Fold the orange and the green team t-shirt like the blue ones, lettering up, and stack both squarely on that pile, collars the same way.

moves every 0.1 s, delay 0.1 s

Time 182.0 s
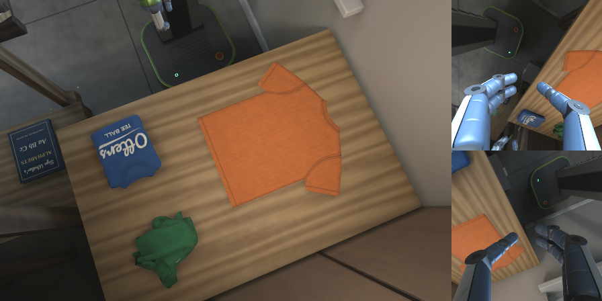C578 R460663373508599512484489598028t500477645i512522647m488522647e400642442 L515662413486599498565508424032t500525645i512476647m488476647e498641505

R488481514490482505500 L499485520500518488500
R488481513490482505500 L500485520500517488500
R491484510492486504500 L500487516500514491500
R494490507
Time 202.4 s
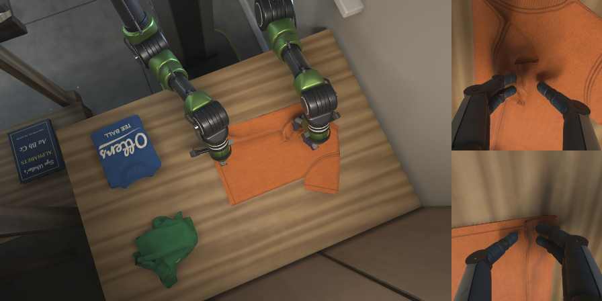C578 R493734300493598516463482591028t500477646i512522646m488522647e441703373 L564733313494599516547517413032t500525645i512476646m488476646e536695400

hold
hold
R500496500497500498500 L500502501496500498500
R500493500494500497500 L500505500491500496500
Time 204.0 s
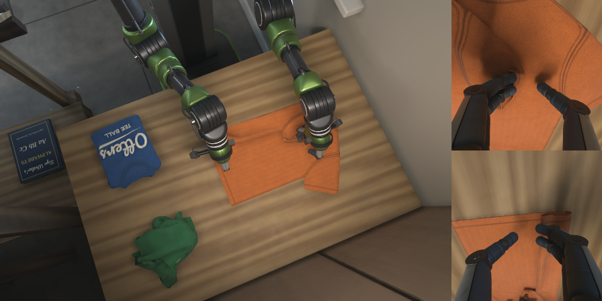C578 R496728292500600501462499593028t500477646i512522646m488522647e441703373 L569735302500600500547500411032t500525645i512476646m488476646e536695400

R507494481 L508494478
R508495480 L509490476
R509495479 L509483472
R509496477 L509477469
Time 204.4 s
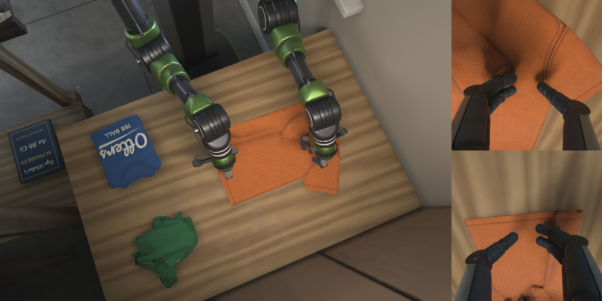C578 R499726285500600501462499593028t500477646i512522646m488522647e445700367 L572733295500600500547500411032t500525645i512476646m488476646e538690392

R509496475 L509476467
R509496474 L509478468
R510496473 L509484469
R511496471 L509488471
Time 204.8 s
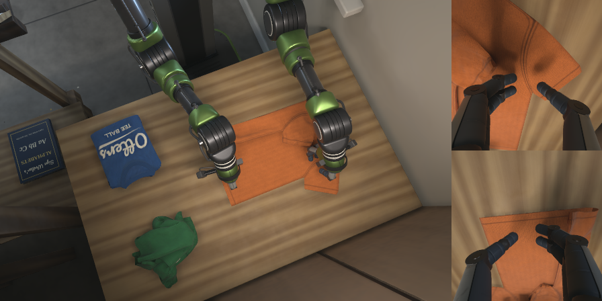C578 R502725277500600501462499593028t500477646i512522646m488522647e449697360 L575727284500600500546500411032t500525645i512476646m488476646e542680382

R512497470 L508492473
R512497468 L508494474
R512498467 L508496475
R512498468 L507497477
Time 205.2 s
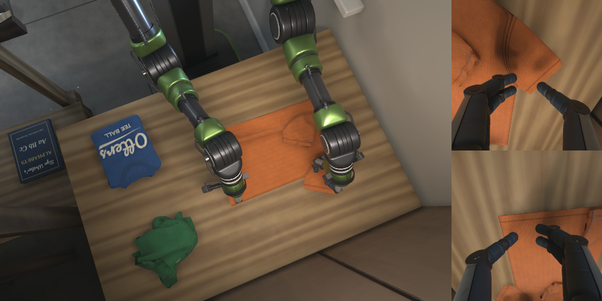C578 R506725266500600501462499593028t500477646i512522646m488522647e453691352 L578725275500600500547500411032t500525645i512476646m488476646e544670373

R508498477 L505498485
L503498493
hold
hold
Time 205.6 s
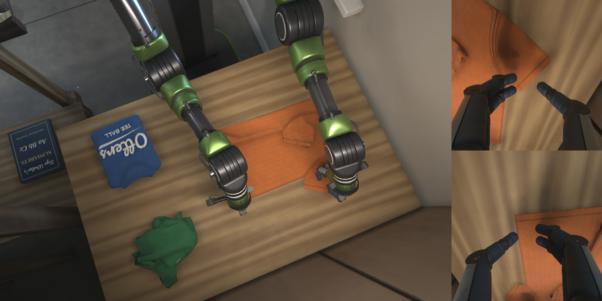C578 R508725260500600501462499593028t500477646i512522646m488522647e455687348 L580725270500600500547500412032t500525645i512476646m488476646e546663369

R500499501
hold
hold
R500501501 L499501501
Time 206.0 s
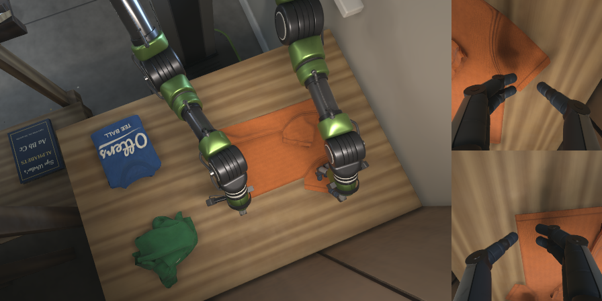C578 R508725260500600500462500593028t500477646i512522646m488522647e455687348 L580724271500600500547500411032t500525645i512476646m488476646e546664369

R500508501e501508499 L499508501e501505497
R500517502e501517499 L499517502e501514498
R499525501e501525499 L499525502e501522498
R500527501e501527498 L499526502e501524498
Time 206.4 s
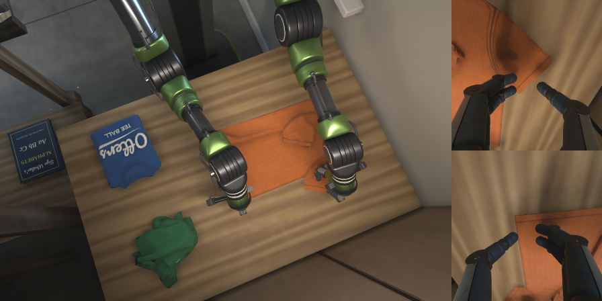C578 R508729261500600500462500593028t500477646i512522646m488522647e455691348 L579729271500600500547500411032t500525645i512476646m488476646e546668369

R500523500e501523498 L500522501e501521498
R500514501 L500513501e501513498
Le501504498
L499500502
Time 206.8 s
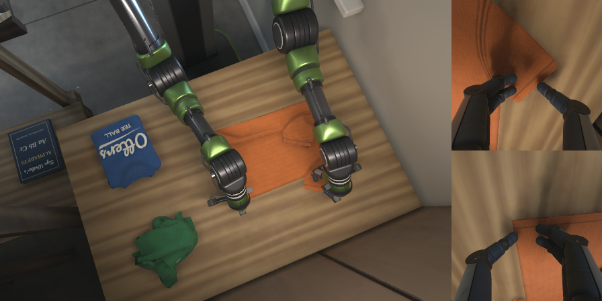C578 R509735260500600500462500593028t500477646i512522646m488522647e455698348 L580735270500600500547500411032t500525645i512476646m488476646e546674369

hold
hold
hold
hold
R499501500 L500500501
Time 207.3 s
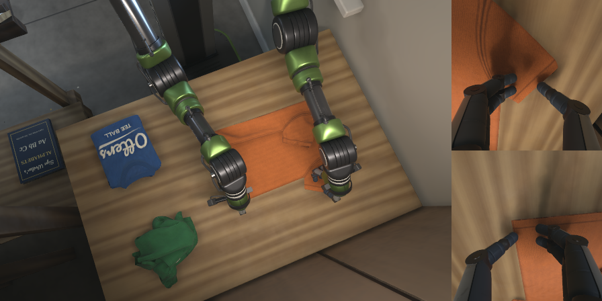C578 R509735260500600500462500593028t500477646i512522646m488522647e455698348 L579735270500600500547500411032t500525645i512476646m488476646e546674369

R499502500 L501502500
R500503500 L501503500
R500503500 L501503500
R500503500 L500503500
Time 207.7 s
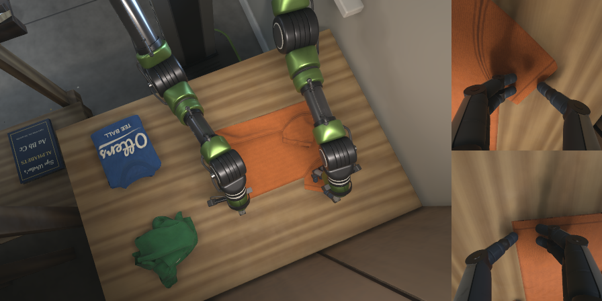C578 R509736260500600500462500593028t500477646i512522646m488522647e455698348 L580736270500600500547500411032t500525645i512476646m488476646e546673369

R500503500 L500503501
R500504500 L500503501
R500504501 L499503502
R500504501 L499503502
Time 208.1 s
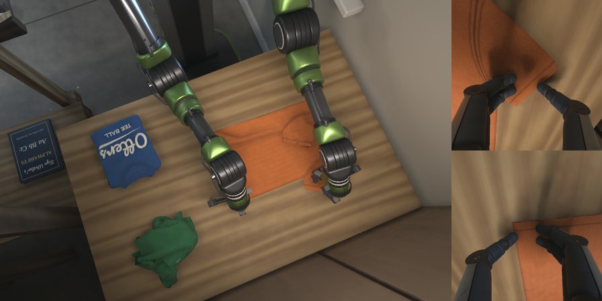C578 R509737260500600500462500593028t500477646i512522646m488522647e455698347 L580737270500600500547500411032t500525645i512476646m488476646e546672368

Ri500499500 L499504502
hold
Lt500499500i500500501
Lm500500501
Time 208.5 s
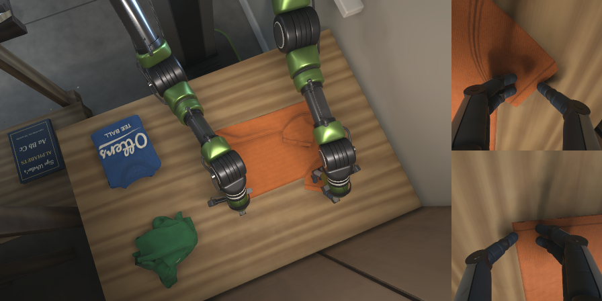C578 R509737260500600500462500593028t500477646i512522646m488522647e456697347 L580738270500600500546500411032t500525645i512476646m488476646e546672368

Ri500500501
hold
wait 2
R499504502t500505500i500495500m500495500 L499503502t500495500i500505500m500505500
R499503503 L498503504
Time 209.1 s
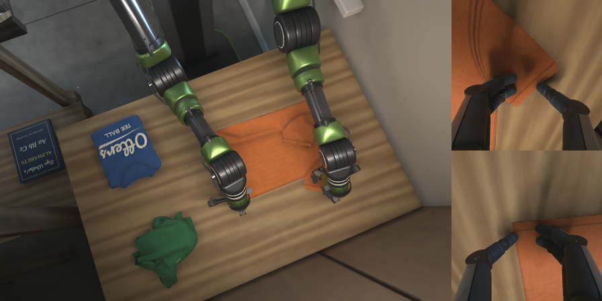C578 R509737260500600500462500593026t500478646i512521647m488521647e456697347 L580737270500600500547500411029t500524645i512477647m488477646e546671368

R498503504t500505500i500495500m500495500 L498503505t500495500i500505500
R498503505t500505500i500495500m500495500 L497503506t500495500i500505500m500505500
R498503505t500505500i500496500m500495500 L497503506t500495500i500504500
R498503505t500505500i500496500m500496500 L497503507t500495500i500504500m500504500
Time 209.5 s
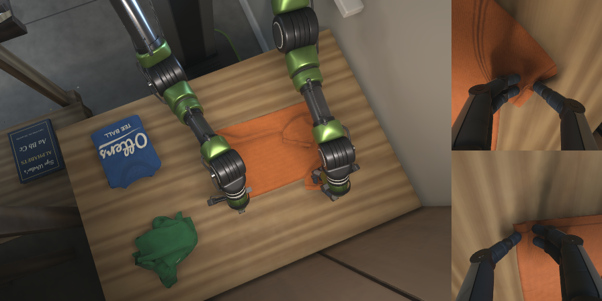C578 R508738261500600500462500593014t500484646i512515646m488515646e455698348 L579738271500600500547500412017t500517645i512483646m488483646e546674369

R498503505t500505500i500496501m500496501 L497503507t500495500i500504500m500504500
R497503506t500505500i500496501m500496501 L497503507t500496500
Rt500506499i500496500m500496500 L497503506t500496500i500503501m500503501
R498503504t500506500i500495500m500495500 L498503505t500496500i500503501m500503501
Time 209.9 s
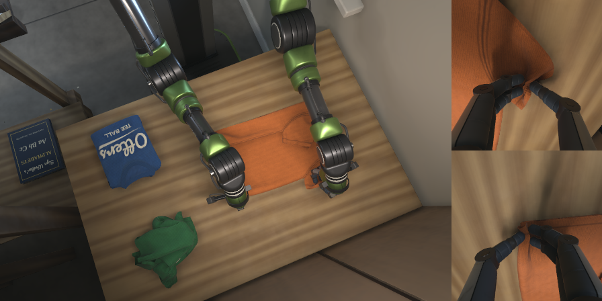C578 R508738262500600500462500593003t500490646i512510646m488510646e454699349 L579738272500600500547499412006t500512645i512488646m488488646e545677371

Rt500505500i500496500m500495500 Lt500496500i500503501m500503501
Rt500505500i500496500 L499504503t500496500i500503501m500503501
Rt500506499i500496500m500495500 Lt500496501i500504501m500504501
R499504501t500502499i500495500m500495500 L500504502t500495500i500504500m500504500
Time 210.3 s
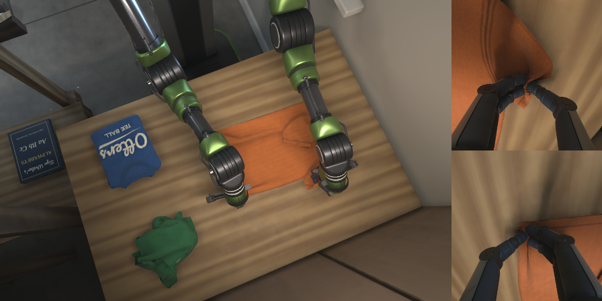C578 R508737263500600500462500593000t500493647i512507647m488507647e454699350 L578737273500600500547499411000t500508646i512492647m488492647e545678372

Ri500495500m500494500 Lt500494500i500505500m500505500
Ri500494500m500499500 L500504501t500498499i500506500m500506500
Rt500506497i500497498m500496498 Lt500497498i500501499m500501499
Rt500516493i500491495m500490495 Lt500488494i500508496m500508496
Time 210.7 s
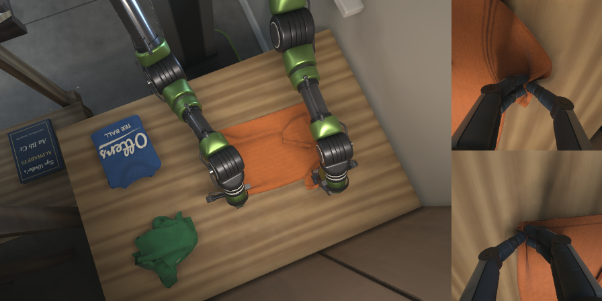C578 R507737263500600500462500593000t500491647i512505647m488505647e454699350 L578737273500600500547500411000t500508647i512494648m488494648e545678371

R500504500t500523487i500485491m500483491 L500504501t500479490i500514493m500514493
Rt500526485i500482490m500481490 Lt500473485i500520490m500520490
Ri500482491
hold
hold
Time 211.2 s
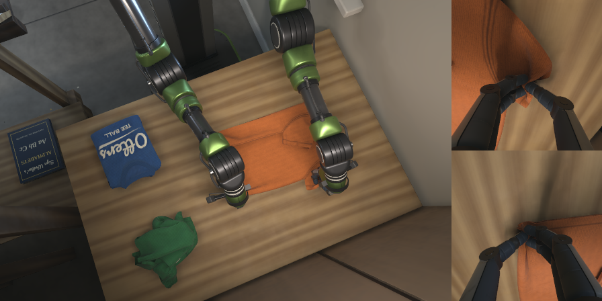C578 R508738262500600500462500593000t500494646i512504646m488504646e454699350 L578737273500600500547500411000t500506646i512494647m488493647e545678371

R499500503498500500500 L499497504499499500500
R498497504496500499500 L498490507497499499500
R498494505495500499500 L497483510495499498500
R497491506494500498500 L495478512494500498500
R497489507494500498500 L494476514494500498500
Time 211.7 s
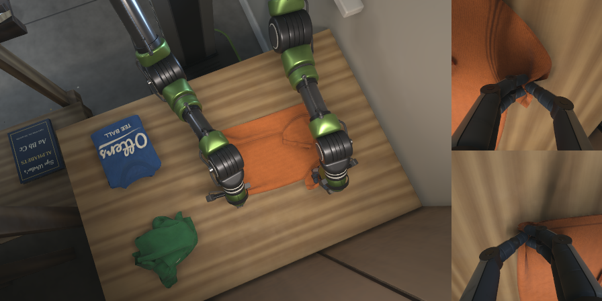C578 R507737263501600497462504593000t500494645i512505646m488504646e453702352 L578735274501600497547496412000t500506646i512494647m488493647e543685376

R496489508494500497500 L494477515494500498500
R496490508494500497500 L494479515494500497500
R496491508494500497500 L494480517494500497500
R496491509494500498500 L493481518494500497500
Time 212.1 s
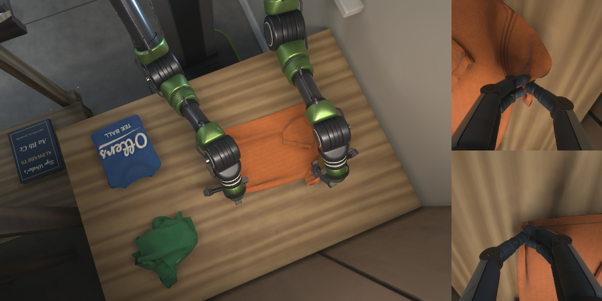C578 R506733265504599490463511592000t500494645i512505646m488504646e451705357 L576728279504599489547489412000t500506646i512494647m488493647e541692382

R496491510494500498500 L492482520494500498500
R496492511494500498500 L491484521494500498500
R496493511494500498500 L491486523495500498500
R496494511494500498500 L491488523495500498500
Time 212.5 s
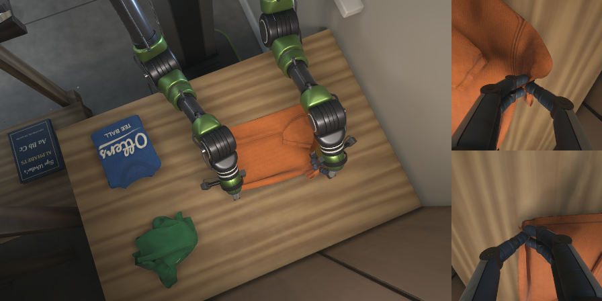C578 R505731268507598483463518591000t500494645i512505646m488504646e448708361 L574722284507598483547481414000t500506646i512494647m488493647e538698389

R496495511494500498500 L491490524495500498500
R495496511494500498500 L491492524494500498500
R495496511494500497500 L490493525494500497500
R495497512494500497500 L490495525494500497500
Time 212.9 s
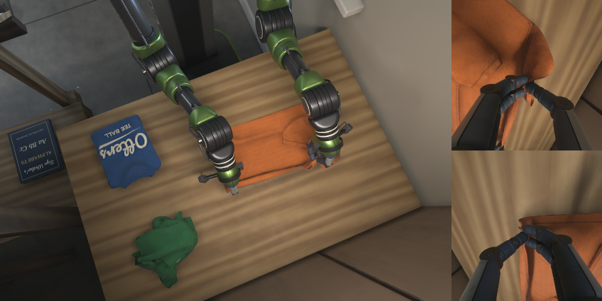C578 R504729271509597476463525590000t500494645i512505646m488504646e445711366 L571719292509597477546475415000t500506646i512494647m488493647e536704397

R495498512494500497500 L490497525494500497500
R495499512494500498500 L490500524494500498500
R495500512494500498500 L490502524494500498500
R496501511494500498500 L491504524494500498500
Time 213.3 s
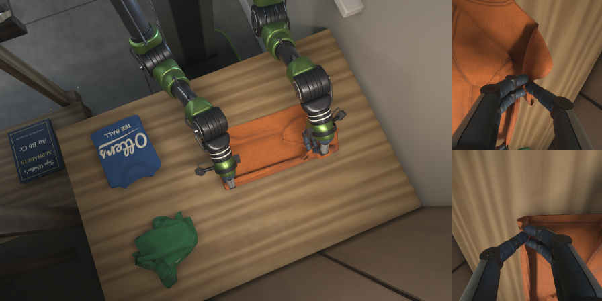C578 R503729274512595470464532588000t500495645i512505646m488504646e442714372 L568718299512595470545468417000t500506646i512494647m488493647e532710407

R496503512494500498500 L491506523494500498500
R496503511494500497500 L491508523494500498500
R496504511494500497500 L491510521494500497500
R496505510494500497500 L492512521494500497500
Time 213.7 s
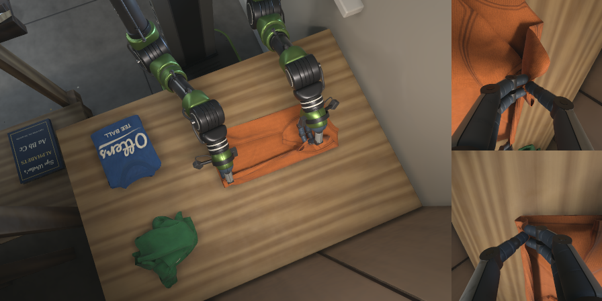C578 R501730278515592464465539585000t500495645i512505646m488504646e438716378 L565720306514592464544461419000t500506646i512494647m488493647e529714417

R496505509494500498500 L492514519495500497500
R496506508494500498500 L493515518495500498500
R497507508494500498500 L493516516494500498500
R497508507494500498500 L494518514494500498500
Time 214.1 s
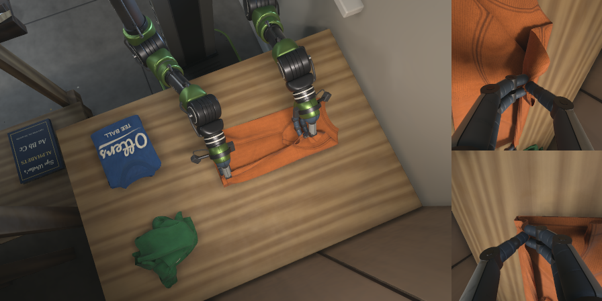C578 R500731280517589458466545583000t500495645i512505646m488504646e434717383 L563724312517589458543455422000t500506646i512494647m488493647e526717428

R497508507494500497500 L495519513494500497500
R498508506494500497500 L496520511494500497500
R498509505494500497500 L496520510494500498500
L497515507
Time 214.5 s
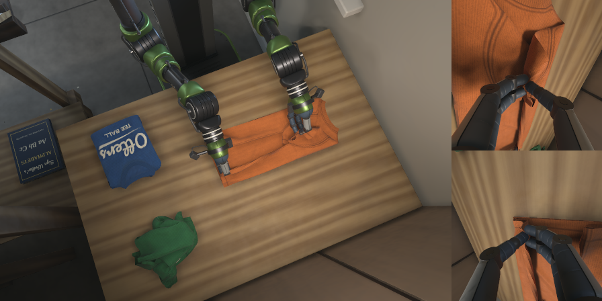C578 R500734282520586452468552579000t500495645i512505646m488504646e430718388 L561731316520586452542449425000t500506646i512494647m488493647e524719437

R499504502 L498508504497500499500
hold
hold
L500500501
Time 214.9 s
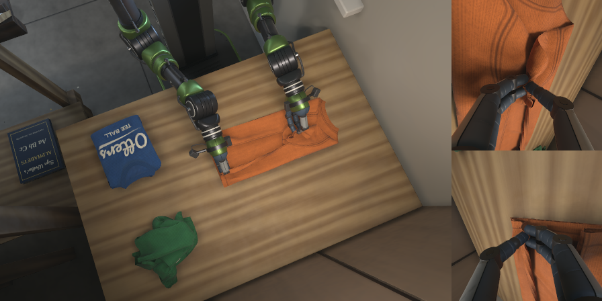C578 R499735282521584450468554578000t500495645i512505646m488504646e430718389 L560734317521584450541446427000t500506646i512494647m488493647e524719439

hold
R499499502501500501500t500520488i500484492m500484492 L500499501502500501500t500478487i500517492m500517492
R498498504505500502500t500507494i500497496m500496496 L500498501506500502500t500492494i500505496m500505496
R498496505509500504500t500489500i500512500m500512500 L500497501509500504500t500510499i500490500m500490500
R497496505512500505500t500485501i500517501m500512500 L499497502512500505500t500518500i500483500m500484500
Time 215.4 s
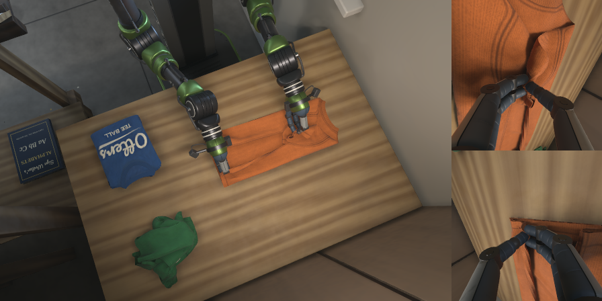C578 R499735283520586452468552579000t500494644i512506645m488505646e430718388 L561734317520586452542449425000t500506645i512494646m488493646e524719437

R498496506513500505500t500480501i500519501m500519501 L499497503513500505500t500520501i500482501m500482501
R498497506513500505500t500488501i500511501m500512501 L499498503513500505500t500512501i500489501m500489501
R498497506513500505500t500495500i500504500 L499498503513500505500t500504500i500496500m500496500
R498497506513500505500m500502500 L499498503513500505500
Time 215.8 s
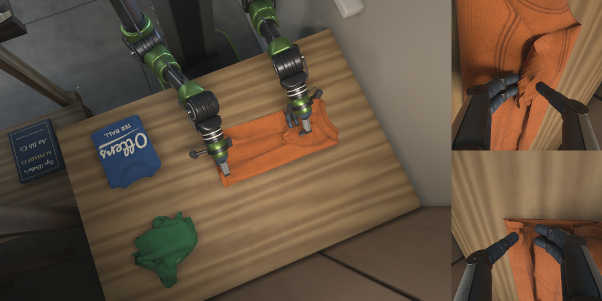C578 R498735285514592465465538586030t500476645i512523647m488522647e434717383 L560733318515592465545462419031t500525646i512477647m488477647e526718430

R498498506513500505500 L498498503513500505500t500499500
R498498505513500505500 L498498503513500505500
R498499505513500505500 L498498504513500506500
R498498505513500505500 L498499504513501506500
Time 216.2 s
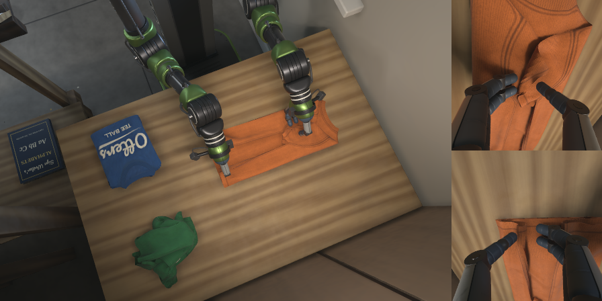C578 R498734287509597478464524590030t500476645i512523647m488523647e438716378 L560733319509597478546477414030t500524645i512477646m488477646e528716423

R498499505514500506500 L498499504514500506500
R498499504515500506500 L498500504515500506500
R499500503516500507500 L498501504517500506500
R499500503517500507500 L498502504517500507500
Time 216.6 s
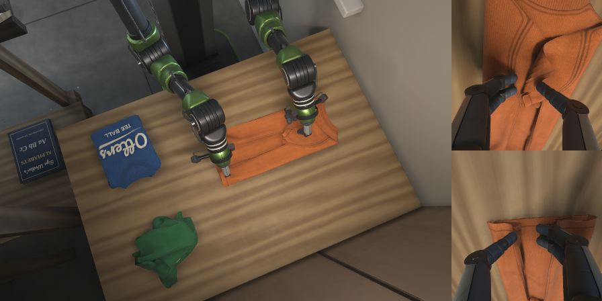C578 R497735288503600494463507593030t500476645i512523647m488523647e442713371 L559733320502600494547494412030t500524646i512477646m488477646e530713415

R499500504515500506500 L497502505515500506500
R498500506510500504500 L496501508510500504500
R497500508506500502500 L495500511
R496499510 L494499514502500501500
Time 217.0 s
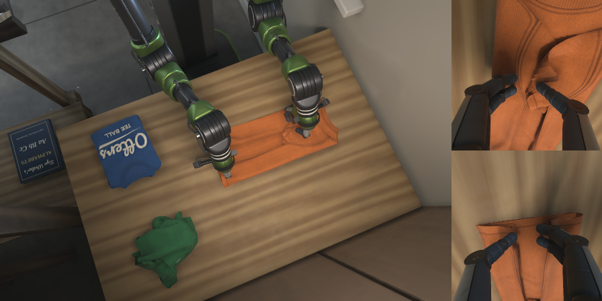C578 R497735290496600509463490592030t500476645i512523647m488523647e445711366 L558734322496599509547510412030t500524646i512477646m488477646e532711410

R495499512 L493499516
R495499512501500501500 L493499517501500501500
R495500512 L493500517
R496500511501500501500 L493500517
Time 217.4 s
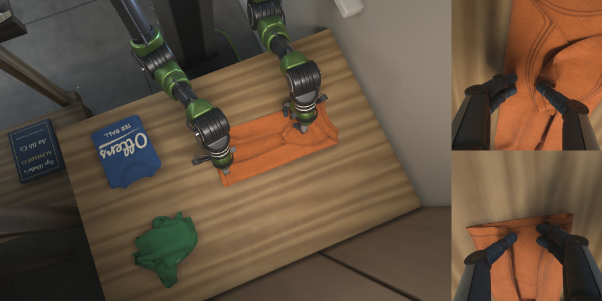C578 R495735293495599511463488592030t500476645i512523647m488523647e444712368 L556734327495599511547512412030t500524646i512477646m488477646e530713413

R496499509 L493500517501500500500
R497499507501500500500 L494500516502500500500
R498498505 L495499513
R498497504499500499500 L497499510
